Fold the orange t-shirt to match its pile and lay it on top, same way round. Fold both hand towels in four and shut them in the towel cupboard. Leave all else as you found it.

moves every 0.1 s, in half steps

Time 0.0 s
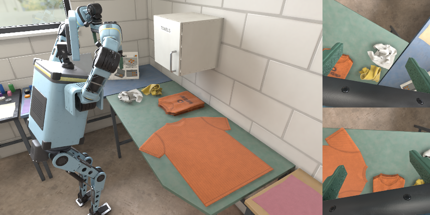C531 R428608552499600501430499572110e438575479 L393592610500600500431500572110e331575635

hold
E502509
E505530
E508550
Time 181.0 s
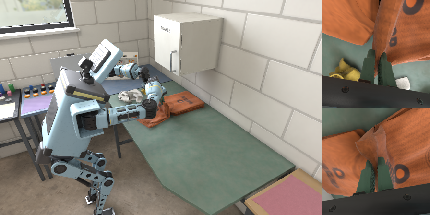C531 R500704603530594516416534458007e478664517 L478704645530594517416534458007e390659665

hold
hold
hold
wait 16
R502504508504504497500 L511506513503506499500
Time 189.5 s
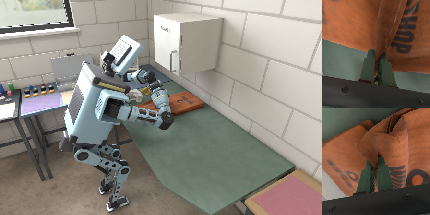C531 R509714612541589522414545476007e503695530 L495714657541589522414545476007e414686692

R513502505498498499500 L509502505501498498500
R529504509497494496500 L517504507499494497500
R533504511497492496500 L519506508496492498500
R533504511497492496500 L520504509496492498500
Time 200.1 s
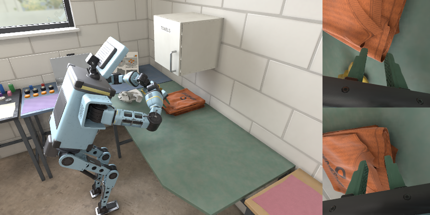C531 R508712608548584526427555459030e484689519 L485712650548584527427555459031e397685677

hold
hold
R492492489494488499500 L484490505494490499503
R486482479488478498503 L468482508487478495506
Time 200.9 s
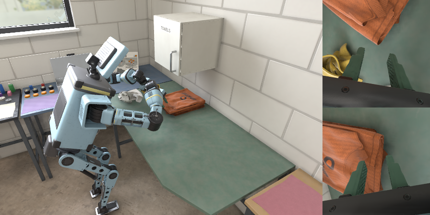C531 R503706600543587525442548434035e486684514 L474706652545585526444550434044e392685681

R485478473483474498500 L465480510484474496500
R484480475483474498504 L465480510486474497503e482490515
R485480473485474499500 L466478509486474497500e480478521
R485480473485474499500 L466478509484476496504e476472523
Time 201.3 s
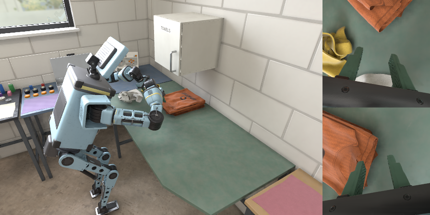C531 R500701595540589523458540419039e487680510 L467701654543587525459543419051e387684684

R485478473483474498500 L466478509484476496500e473470524
R485480474483474498503e506468481 L464478512484474496504e471472523
R484482471485472499500e505468473 L456476522485472494500e462482525
R483484464487472500500e504476468 L448472533486472492504e449488527
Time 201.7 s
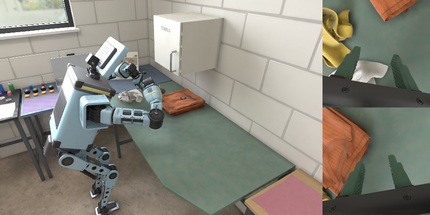C531 R496697588537590521477531408042e488674506 L458696658542588523479534408059e380678689

R484484462487470500500e502472462 L442470539487472491500e435476531
R484482462487470500503e501464460 L440472538487472491504e432472529
R483484464487470500500e500470463 L443472537486472492500e434480525
R483486464487470500500 L443472537486472492505
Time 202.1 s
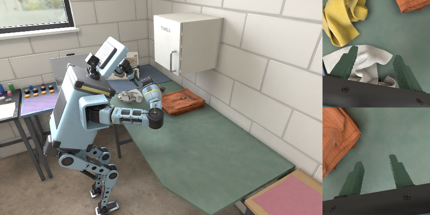C531 R493693580533592520500521402045e489668497 L445690667544587523502525403068e366673696

R484484462487472500500 L442470539489472492500
R484482462487470500500 L442470539487472491504
R484482462487470500500e496476466 L442470539486472492500
R484484462487470500504e494466460 L442472539486472492504
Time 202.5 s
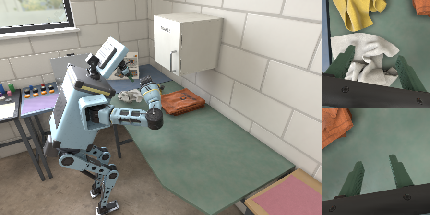C531 R489690571530594518522511403045e488664490 L432683675545586524524514404076e350671698

R484484462487470500500e493472467 L442472539487472491500
R484484462487470500503e493484471 L442470539487472491505
R484484462487472500500e493488471 L443470537486472492500
R486486463488472500500 L447472535488474493500
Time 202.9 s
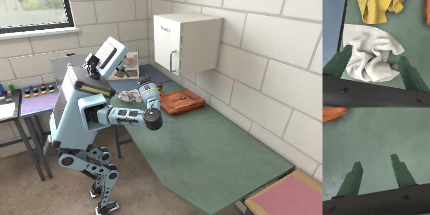C531 R486686563527595515544502410050e486659483 L419677684545586525545502410081e333666698

R492492477493482501500 L468484521494484494500
L489496508
hold
R501500503
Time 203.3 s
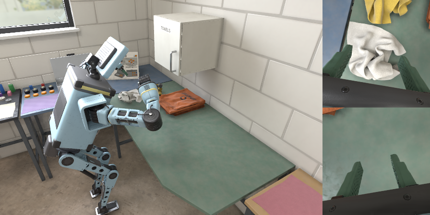C531 R485686561525596515549500413050e486658481 L416675686546585526549500413081e327664697

hold
hold
E509499
E533497
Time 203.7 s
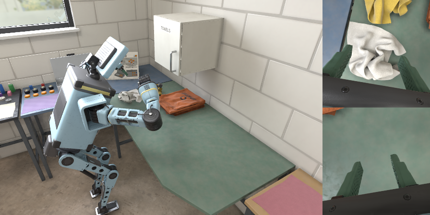C531 R485685561525596514548500413050e486658481 L416675686546585526549500413081e328664697

E565495
E593493
E607492
E600492
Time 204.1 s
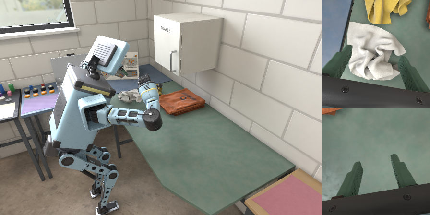C531 R485685561525596514548500413050e486658481 L416675686546585526549500413081e328664697

E573494
hold
hold
hold
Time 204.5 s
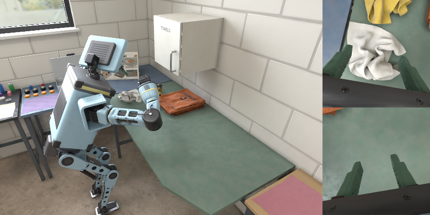C531 R485685561525596514548500413050e486658481 L416675686546585526549500413081e328664697

hold
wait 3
L502500499
L507500496498502501500 B501501503
L513500491 B501502506
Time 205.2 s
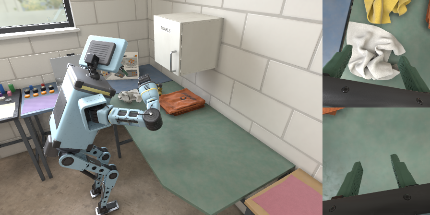C531 R485685562525596515549500413050e486658482 L417675685546585525548500412081e328664697

L519502488500504500500 B500503509
L525500483500506500500 B500504511
L530500479500506500500 B501505514
L535500476500506500500 B501506516
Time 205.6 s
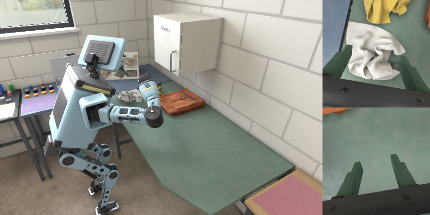C531 R484685568525596516552500415050e488658488 L417675685546585525548500412081e330666699

L538502473500506500500 B501506519
L540500471500508500500 B501507520
L543500468500508500500 B500507521
L545500468500510500500 B500507522
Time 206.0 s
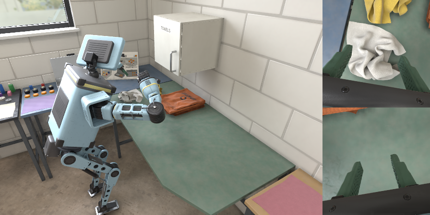C531 R481685579524596517557500418050e490658498 L417675685545586525548500412081e333668701

L547500467500510500500 B501508522
L547500465500508500500 B501508522
L546500469500508500500 B501508522
L542500469501508497500 B501507521
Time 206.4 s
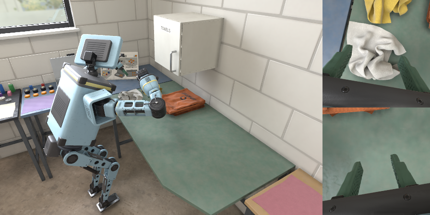C531 R478685591523596519563500422050e492658511 L417675686545586525548500413081e334669703

L541500470499508498500e541496498 B501507520
L538500472500508500500 B501506519
L533500476500508500500 B501505517
L530500480500506500500 B500505514
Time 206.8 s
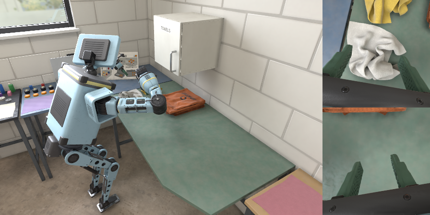C531 R475685599521596520567500426050e493658521 L416675686545585525548500412081e333669703

L525498483500504500500 B500504511
L518500488500504500500 B500503509
L512500491 B500502506
L507500494 B500501503
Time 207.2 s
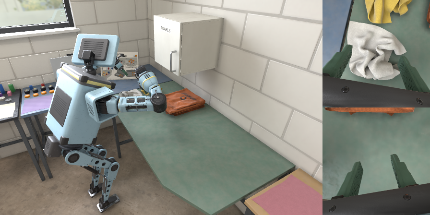C531 R473685603521596520569500427050e493658526 L416675686545586525548500413081e333669703

hold
hold
R484510528498512502497e499484535 L506518517499500504494e486490503
R470520558499524504500e497478572 L510536537495500507488e482492502
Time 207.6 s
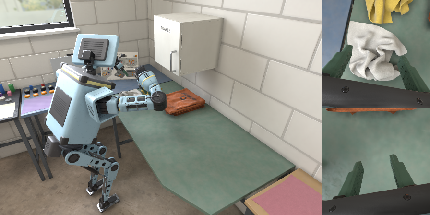C531 R470687607521596519564501423047e493657529 L417678688543587525548501413073e333668704

R465522571497528505500e493478588 L511542549493500508500
R464522569497530505497e488474585 L512542546496500509494
R465522565499530504500e483480582 L513540542496500509500
R465522565499528504500 L513540540496500509494
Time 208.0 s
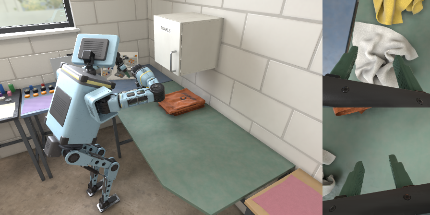C531 R464691620521597512548501412044e491652548 L420686697538590521548500412063e331670703

R464524567499528504500 L511542543496500509500
R464524567497528505496 L512542544495500507494
R464522567497528505500e466500579 L512540544495500507500
R465524565499528504500e463486572 L513540540496500509495
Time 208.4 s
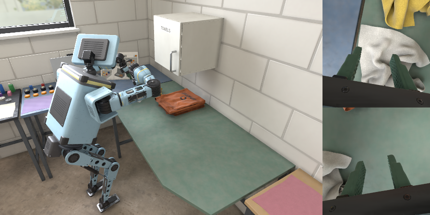C531 R455697637520598505525500403040e484653566 L423696707531594517548500412046e333673703

R472534559501526504500e467494556 L516546533496500509500
R478546558501526506496 L520550526495500507496
R481556555499524506500 L519558522495500507500
R481556555499524506500 L519560520496500509495
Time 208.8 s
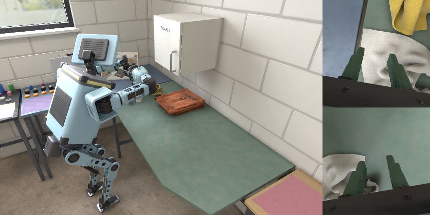C531 R450707650516599500505499400036e477655579 L427708713525596513548500412037e338676702

R482554557501524506500 L519556522498500509500
R481554555501524506496 L521556522497500507496
R481554553501524506500 L519554522495500507500
R483550553501522506500 L519552520495500507500
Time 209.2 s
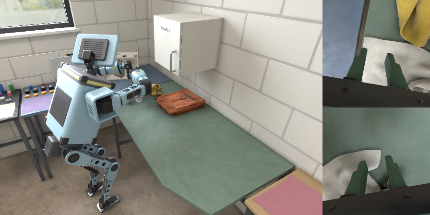C531 R445719662511599498486499401032e468663590 L431720718519598510548500412033e345679700

R491532533501514504500 L511532512
L503510503500500502500
hold
hold
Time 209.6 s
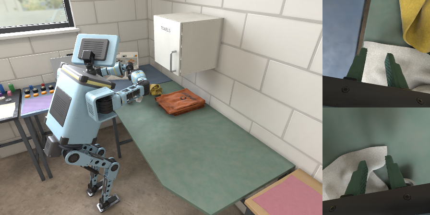C531 R445722665510599498482500402032e464665593 L432723719517598510548500412033e348680698

R503514503502502500500 L502514500
R505528505502504500500 L502528500
R505534503500504500500 L502534500500498500500
R505532503500504500500 L502532502
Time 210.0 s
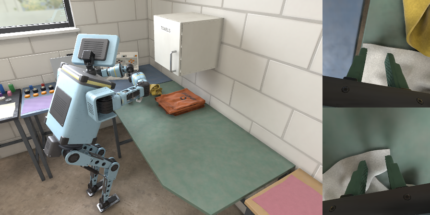C531 R446727666510599498480500402032e464668593 L433729719517598510549500413033e348682698

R502530502 L502528500
R500526500 L500522500
R498524500 L500518500
R500522500 L500518500
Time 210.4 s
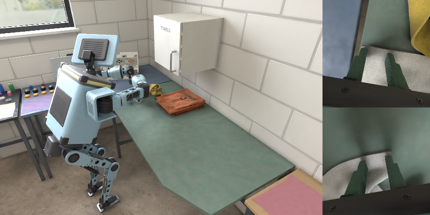C531 R446733666510599498479500402032e463671593 L433734719517598510549500413033e348685697

R500514500 L502512500
hold
L500508500
hold
R500508500500500500495 L500508500500500500495
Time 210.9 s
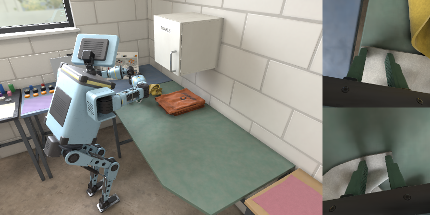C531 R446733666510599498479501402032e463672593 L433734719517598510549500413033e348685697

hold
hold
hold
R500508500500500500495 L500508500500500500495
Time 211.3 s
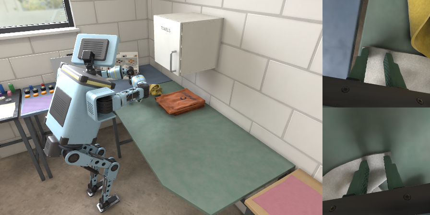C531 R446733666510599499479501402023e463672593 L433734719518598510549500413023e348685697

hold
hold
R500508500500500500495 L498508500498500502495
hold
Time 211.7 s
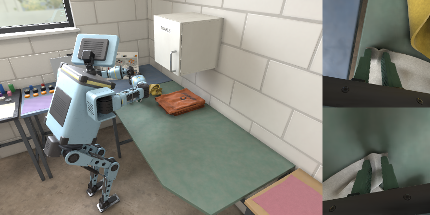C531 R446733666510599499479501402018e463672593 L433734719518598510549500413019e348685697

L498508502500500500500
hold
R502508500498500500496 L498508500500500500495
hold
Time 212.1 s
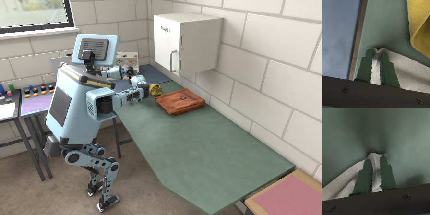C531 R446733666510599499479501402014e463672593 L433734719518598510549500413014e347685697

hold
R500508500500500500500
R500508500500500500495 L498508502498500502496
hold
L498508502500500502497
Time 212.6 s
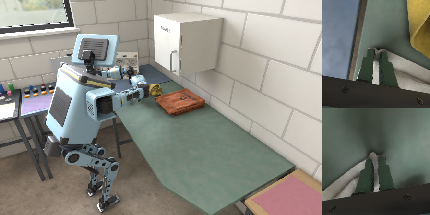C531 R446733666510599499479501402010e463672593 L433734719518598509548499412011e348685697

hold
R502508498498500500497 L498508502500498502497
hold
R502508498 L497508505500500500503
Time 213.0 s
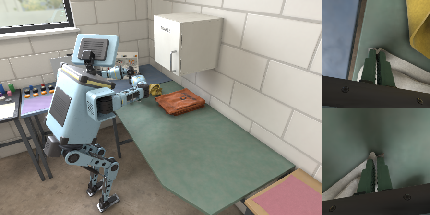C531 R446733666510600499479501402006e463672593 L433734719518598510549500413005e348685697

hold
hold
R502508498500500500490
hold
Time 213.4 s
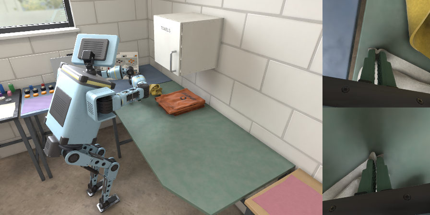C531 R446733666510600500479502402004e463672593 L433734719519598509548499412007e348685697

hold
hold
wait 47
R507486494497488497500 L495486497502498500500
R512464491496478493500 L494466489
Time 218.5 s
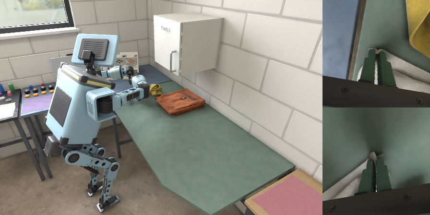C531 R446732666511599500483501401004e464671592 L433733718519598509548499412007e347685697

R516452490498474490500 L493450487503500497500
R516450488498472490500 L493446485503500497500
R514448491498472490500 L493446485503498497500
R514450489500472490500 L492448483503498495500
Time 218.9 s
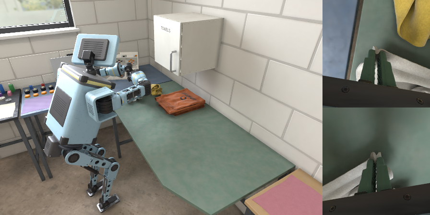C531 R449721664518598502503501400004e467664590 L432722715521597512549500413006e344681699

R510450481502476489500 L491448475503498495500
R509450474502478491500 L488448464503496493500
R507452468502480491500 L485450458505496493500
R507452468502480489500 L485450458505496493500
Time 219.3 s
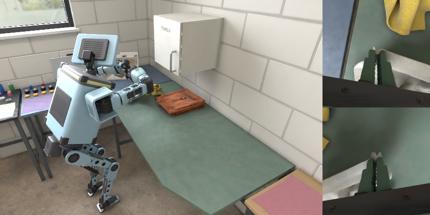C531 R451710658524597507521502402004e472657585 L429711707526596515550500414006e341679701

R506452470502480489500 L487450460505494493500
R506452470502482489500 L485450460505494493500
R507452468504482489500 L487450458505496493500
R507450468504480491500 L486450456505496495500
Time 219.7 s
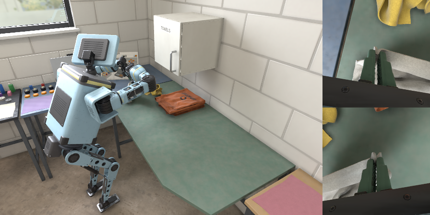C531 R453700652531594514535502406004e477650578 L426700698531593519553500415006e338676702

R505452468502480491500e515462466 L487450458505496495500
R506452470502480489500e513462466 L487450460505496493500e499474504
R506450470504480489500 L485452458503496493500
R506450470504482489500 L487450460503496493500e504466501
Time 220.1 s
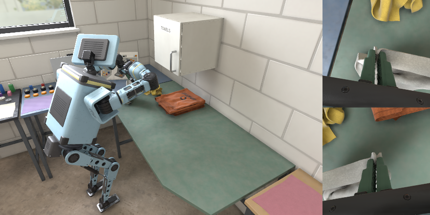C531 R454689645536591522549502413004e480642570 L423689689535591524556500417006e339671702

R508444472504486489500 L495444466507494492500e503446503
R509436477506488490500 L498436472508494490500e502432502
R509434477506490490500 L499434476508494490500e504438499
R510432479508490488500 L501432475506492490500e509432494
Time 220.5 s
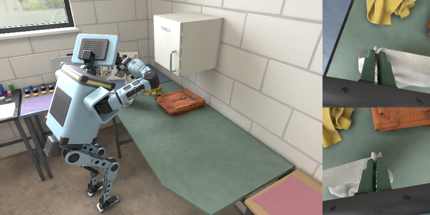C531 R456675639540587529557501418004e482635563 L422675682540586530559500420007e340658703

R509434477508490488500 L501432475506492490500e508432492
R509430477506490489500 L501430475508494490500e504432489
R509432477506492490500 L501432475508494490500e503434487
R508440480506492490500 L502438479508494492500e503438485
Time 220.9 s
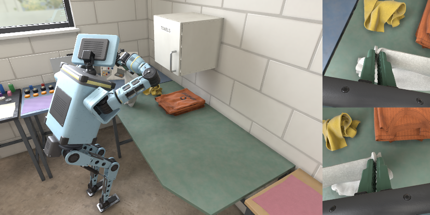C531 R457661634545582537563501422004e482629555 L422661676545581537564500423007e341644700

R508460488505494493500 L501460487505496495500e499454488
L499488496
L499500504
R500502502
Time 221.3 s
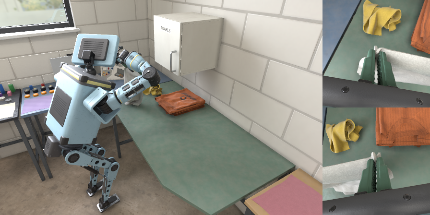C531 R458655633546579540565501424004e482627553 L423655674547579539565500424007e341638699

hold
hold
hold
hold
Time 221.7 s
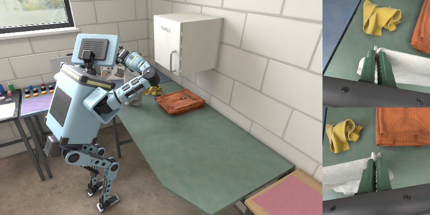C531 R458655633546579540565501424004e482627553 L423655674547579539565500424007e341638699

hold
hold
hold
hold
